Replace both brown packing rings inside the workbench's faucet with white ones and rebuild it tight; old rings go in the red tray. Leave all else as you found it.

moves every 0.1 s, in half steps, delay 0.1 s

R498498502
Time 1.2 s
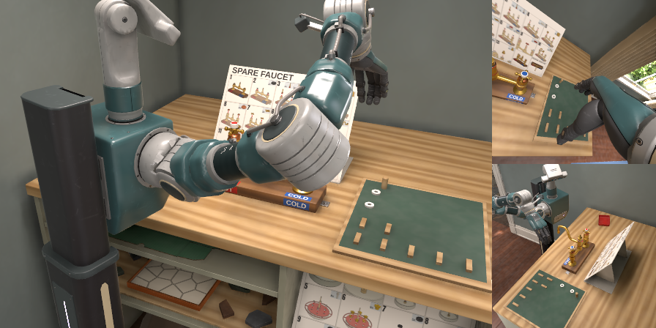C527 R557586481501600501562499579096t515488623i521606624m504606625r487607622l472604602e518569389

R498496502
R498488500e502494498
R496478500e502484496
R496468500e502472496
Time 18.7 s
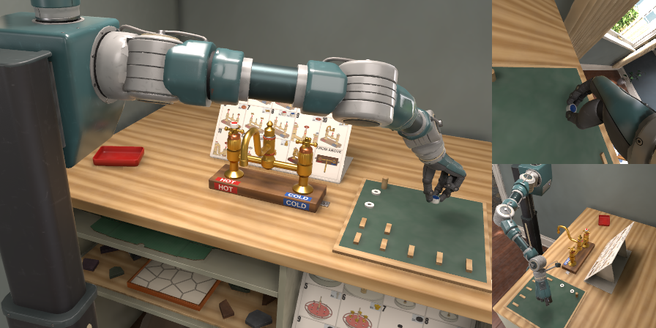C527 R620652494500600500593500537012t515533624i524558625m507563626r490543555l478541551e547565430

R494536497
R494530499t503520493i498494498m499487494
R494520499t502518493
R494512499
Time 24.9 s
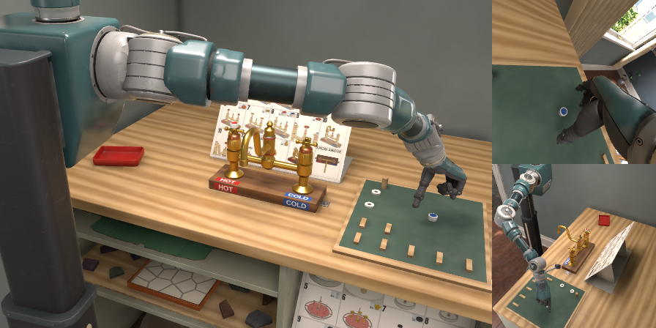C527 R620651494500600500593500537071t515488623i515604624m506543576r490540566l478539559e547565430

hold
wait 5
R484478502t500509502i500497501
R469458509t500514501i500491501
R444444516t500516501i500488501
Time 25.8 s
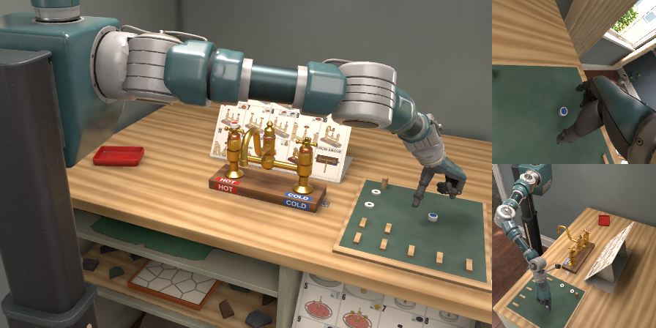C527 R618648495500600500593500537066t515492624i515602625m506543574r490540566l478539559e547563427

R423442522t500512500i500491500
R413442527t500512500i500495498
R411446529t500513500i500493499
R409450529t500512500i500489500
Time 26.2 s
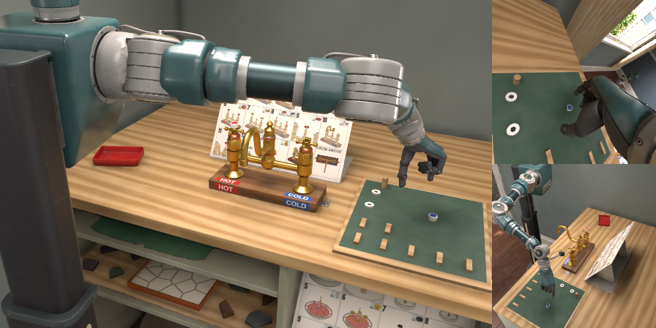C527 R605638499501600500593499537044t515507624i515590626m506543574r490540566l478539559e546560420

R409452529t500510500i500487500
R407454528t500503500i500488500
R404456530t500501500i500495500
R404458532t500501500i500495500
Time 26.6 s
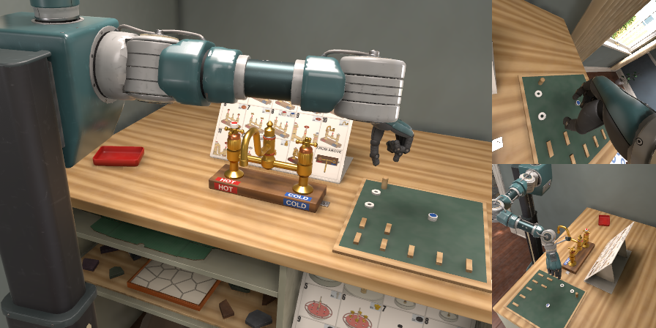C527 R586628505501600500593499537025t515520624i515576625m506543574r490540566l478539559e545558417

R404460532t500503500
R402464532t501505499i501492499
R402466530t500501500i500499500
R402470532
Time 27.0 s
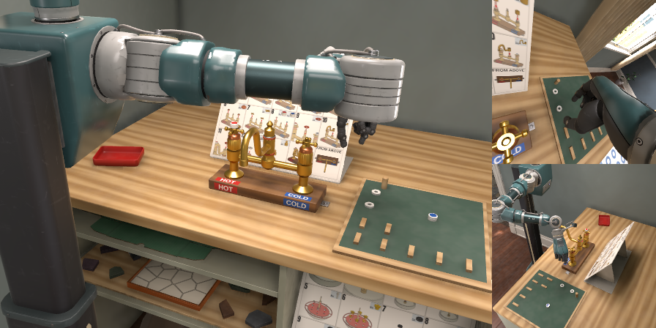C527 R566619512501600500593499537020t515522624i515571625m506543574r490540566l478539559e546558420

R402474530t499499500
R411492527e507506549
R425510522e505502545
R456530514
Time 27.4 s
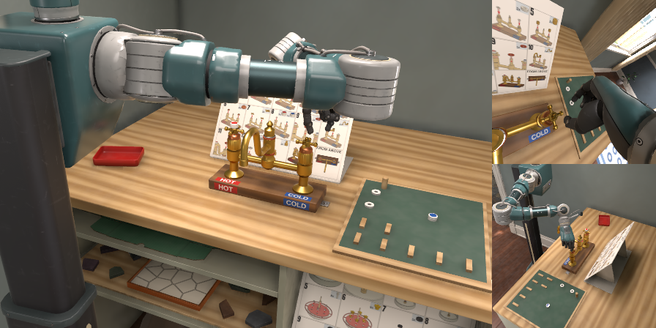C527 R544615519500600500593500537020t515522624i515571625m506543574r490540566l478539559e547560433

R484542502
R496538498
R498524496
R496512498
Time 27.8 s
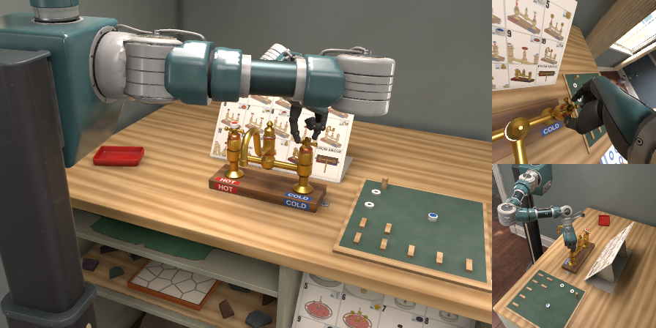C527 R541622521500600500593500537020t515522624i515571625m506543574r490540566l478539559e547562435

hold
hold
R498498500
Rt500502500i499497500
R500498500t500504500i499495500
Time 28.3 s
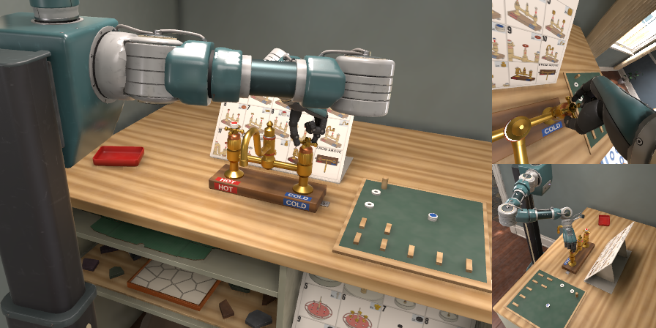C527 R541624521500600500593500537020t515523624i515571626m506543574r490540566l478539559e547562435

R500498500i500495500
Rt500504501i500494500
Ri500494500
Rt500504500i500494500
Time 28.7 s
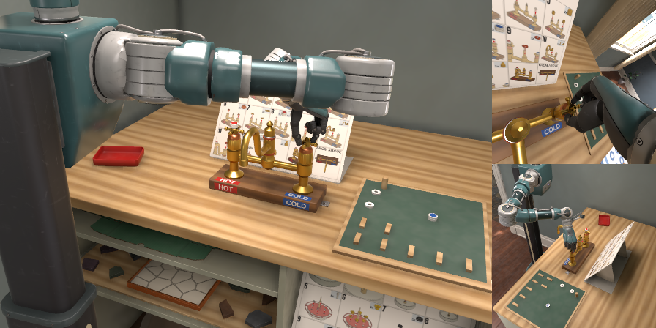C527 R541624521500600500593500537012t515527625i515564626m506543574r490540566l478539559e547562435

Rt500506500i501494500
Ri500498500
Rt500502499i501496499
Rt500506498i501491497m500500499r500500499l500500499
Rt501510497i502487496m500500497r500500497l501500497
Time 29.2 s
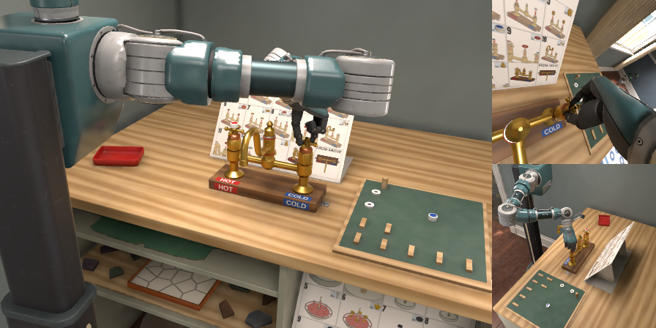C527 R541624521500600500593500537008t515529625i515562626m506543574r490540566l478539559e547562435

Rt501510497
Rt501511497m500500497r500500497
Rm500500497r500500497l501500498
Rm500500497l500500498
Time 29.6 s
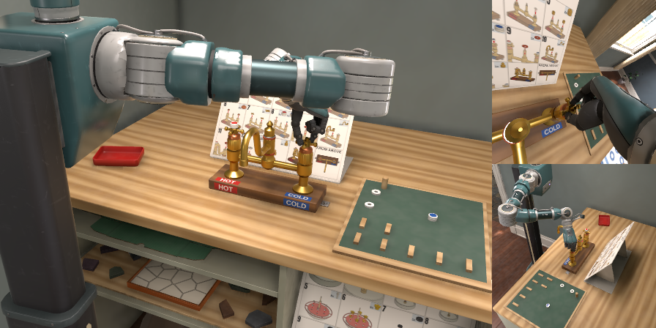C527 R541624521500600500593500537007t515530624i516561626m506543571r490540562l479539556e547562435

Rm500500497r500500497l500500498
Rm500500497r500500497l500500498
hold
Rm500500497r500501498l500501498
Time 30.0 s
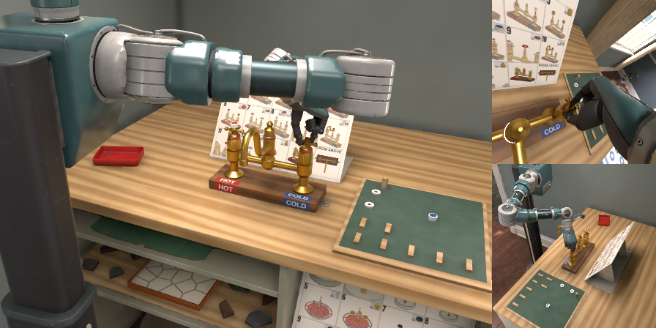C527 R541624521500600500593500537007t515530624i516561626m506544567r491540559l479539553e547562435

hold
hold
R498498498m500501498r499501499l500501499
hold
R498500498
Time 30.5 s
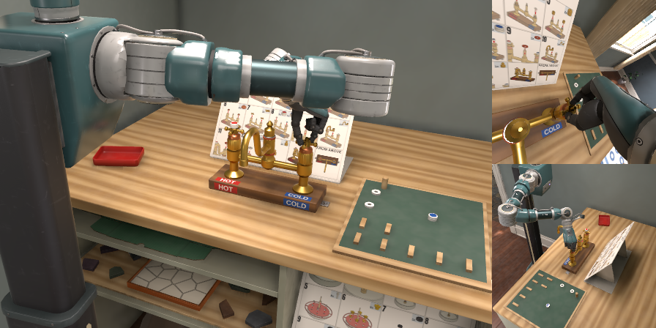C527 R541624521500600500593500537007t515530624i516561626m506544564r490541557l478541551e547562435

Rr500501499l500501499
hold
hold
R498494498
R498490498
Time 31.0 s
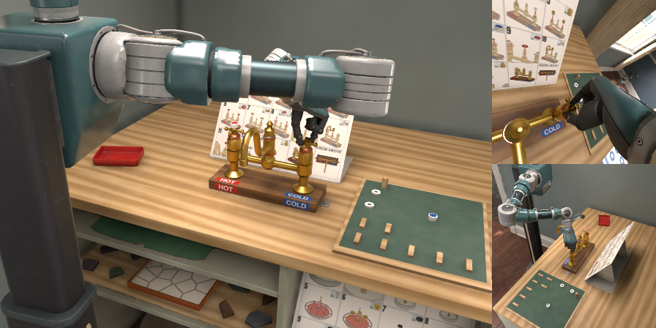C527 R541624521500600500593500537008t515530624i516561626m506545563r490542556l478542550e547562435

R498484498
R496480498
R496470498
R502464496
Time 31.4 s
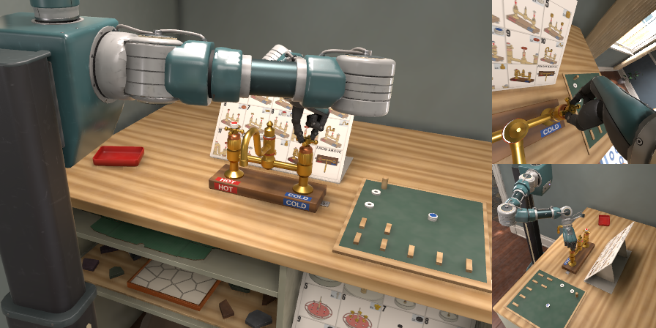C527 R541621521500600500593500537008t515530624i516561626m506545563r490542556l478542550e547561434

R524468478
R550480461
R570500447
R576518442
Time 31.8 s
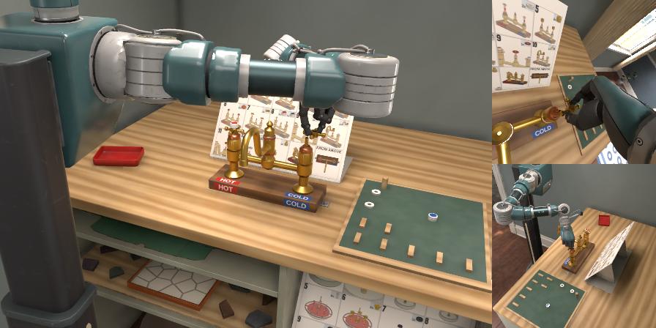C527 R549616515500600500593500537008t515530624i516560626m506545563r490542556l478542550e546559423

R578530442
R576536442
R576538442
R575540441
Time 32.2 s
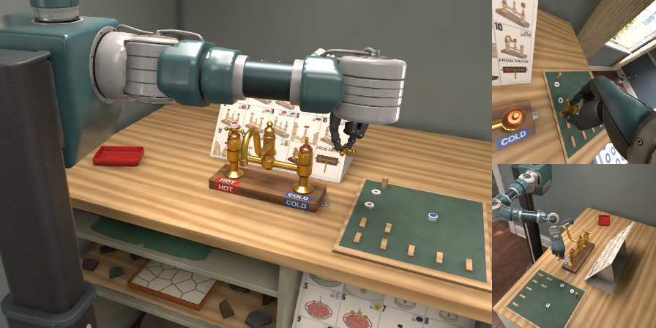C527 R566623503500600500593500537007t515530624i516560626m506545563r490542556l478542550e543556411

R574542443
R574544443
R572546445
R570548445
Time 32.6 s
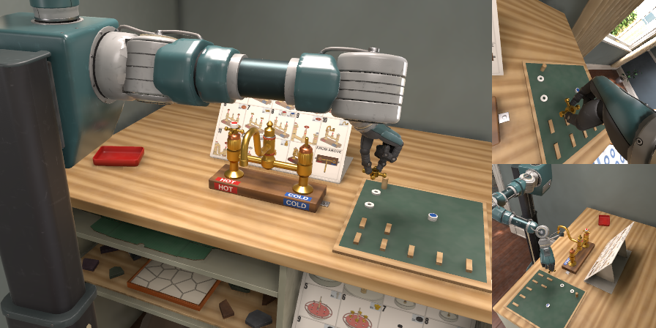C527 R583632491500600500593500537007t515530624i516560626m506545563r490542556l478542550e542554406

R570552447e502506500
R566556449e503510506
R555560459
R542560466
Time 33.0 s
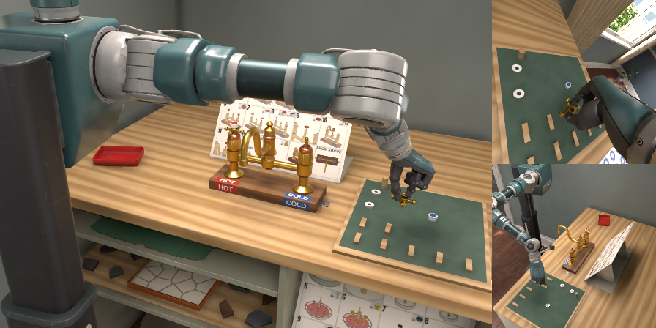C527 R598644480500600500593500537007t515530624i516560626m506545563r490542556l478542550e542555407

R520554482
R505546492
R496540500t502510497r500501500
R496534500
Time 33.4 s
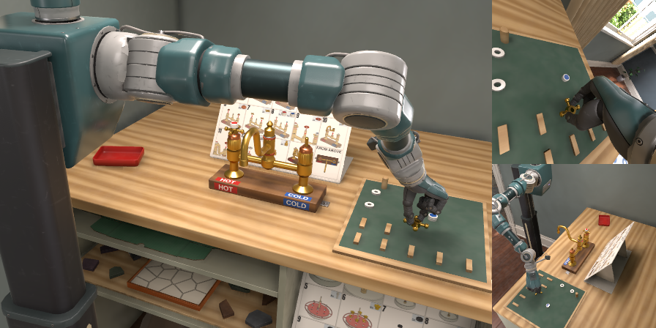C527 R603656477500600500593500537007t515530624i516560626m506545563r490542556l478542550e544558412

R496526498500500500500
R496514500
R496504500
R496502498
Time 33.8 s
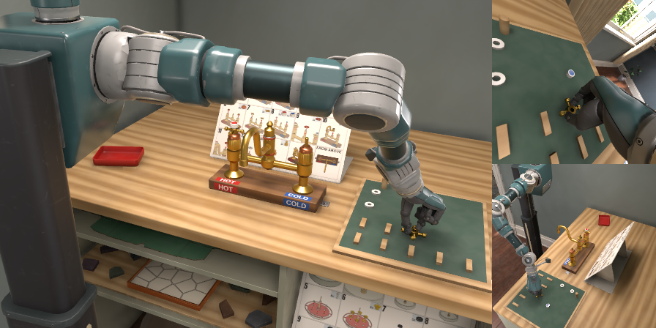C527 R603661477500600500593500537007t516530624i516560626m506545563r490543556l478542550e545559415

hold
hold
R498498500
hold
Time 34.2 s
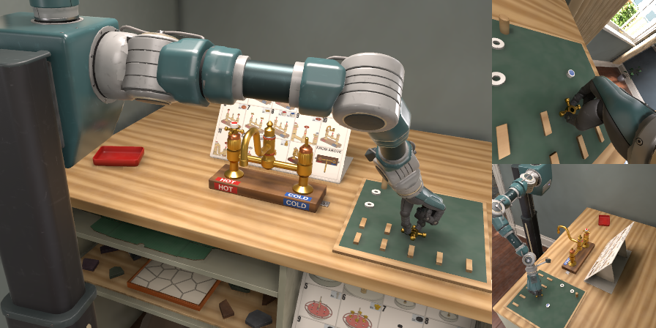C527 R603661477500600500593500537007t516530624i516559625m506545563r490543556l478542550e545559415

hold
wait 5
Rt501510498
Rt500505499i500496499
Rt500499500i500501500
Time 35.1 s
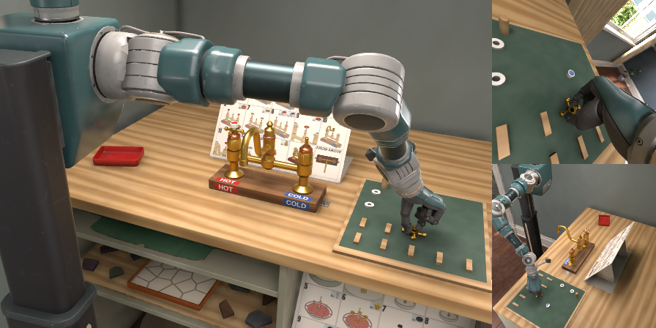C527 R603661477500600500593500537007t516530624i516559625m506545563r490543556l478542550e545559415

hold
Rt500499500i500502500
Rt500498500i500502500
Rt500497500i499503500
Rt500494500i500507500m500499505r500500503l500499501
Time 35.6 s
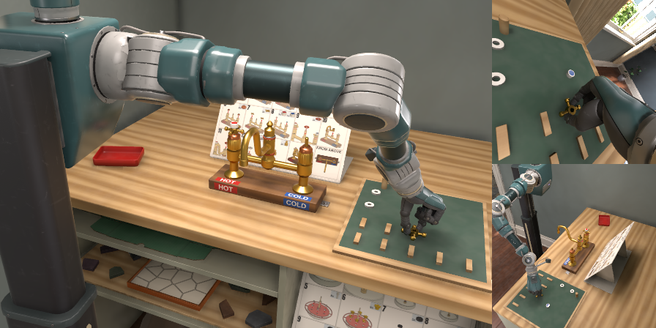C527 R603661477500600500593500537011t516527624i516562626m506545563r490543556l478542550e545559415

Rt500497500m500499504r500499504l501498505
Rt499500500i500504500m500498505r500498507l500498504
Rm500500506r500499504l501498506
R496492498r500500503
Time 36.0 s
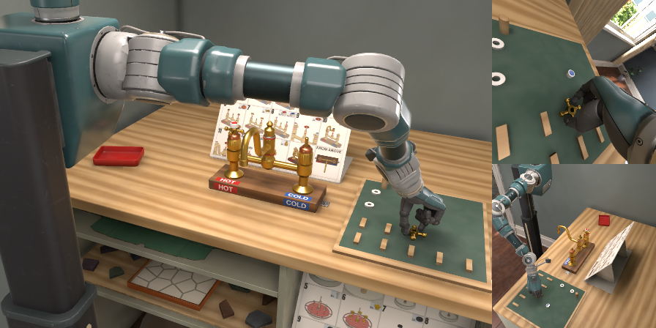C527 R603661478500600500593500537017t515524624i515568626m506543568r490541562l478540555e545559415

R496482498r500500502l501500504
R496470498m500500502l500500502
R496462500m500500502r500500502
R496462500r500499501
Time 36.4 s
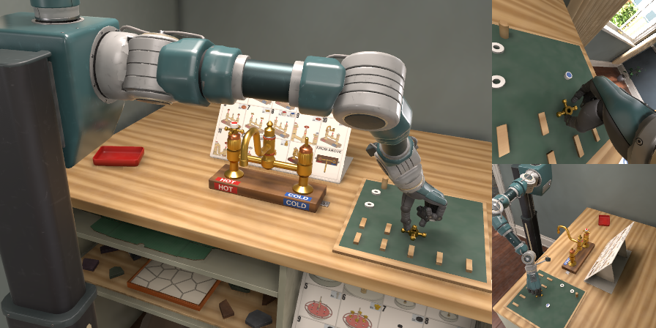C527 R603655477500600500593500537016t515525624i515569626m506543573r490541565l479539559e544557412

R496466500r500499501
R496478500r500499501
R498488498
hold
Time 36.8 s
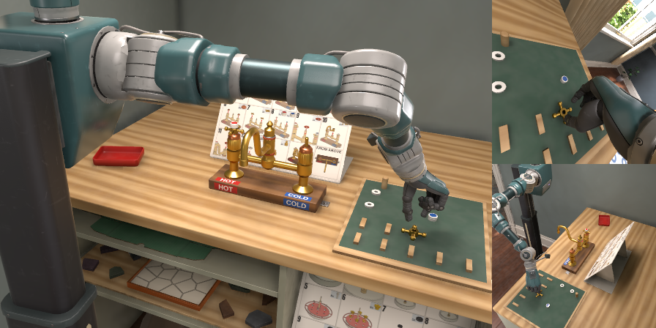C527 R603651477500600500593500537016t515525624i515569626m506543574r490540566l479539559e543556409

hold
R496500500
hold
Ri500501500
Rt500495501i500507501m499500505
Rt500484502i500519502m498507525
Rt500472500i503528500m498531545
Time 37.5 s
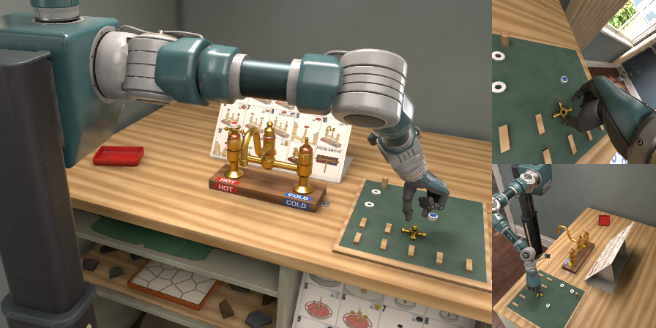C527 R603651477500600500593500537026t515519626i515577627m507543583r490540566l479539559e543556409

Rt500469497i507525498m496556542
Ri506518497m499548525
Ri505509498m503534506
Rm504514500
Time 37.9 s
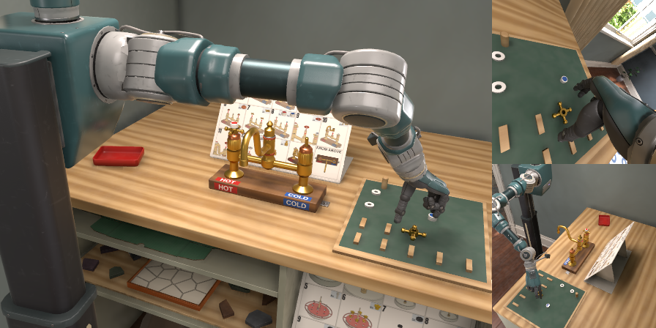C527 R603651477500600500593500537096t515489623i522605625m503599626r490540566l479539559e543556409

hold
hold
hold
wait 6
R485476506t500509502i500498501m500498500
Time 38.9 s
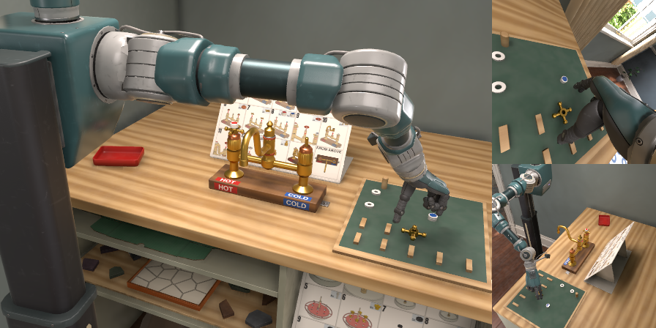C527 R603651477500600500593500537096t515488623i523605624m507606625r490540566l479539559e543556409

R472454517t500514502i500492501m500492500
R450440531t500516501i500488501m500488500
R435436543t500512500i500491500m500489500
R424438552t500510500i501495499m500488500
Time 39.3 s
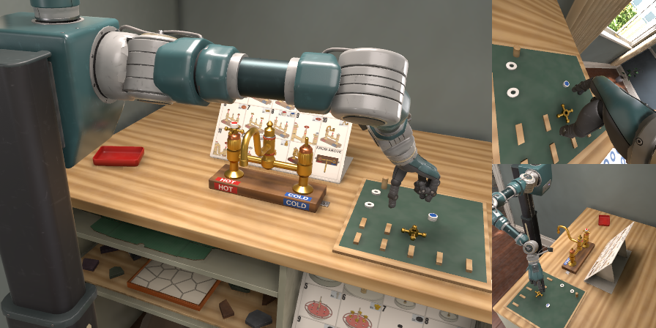C527 R594639483500600500593500537074t515505624i523593627m506594625r490540566l479539559e541554405

R420442554t500507500i501494499m500488500
R420446556t500509500i500491500m500488500
R418450558t500505500i500490500m500495500
R416452558i500490500m500495500
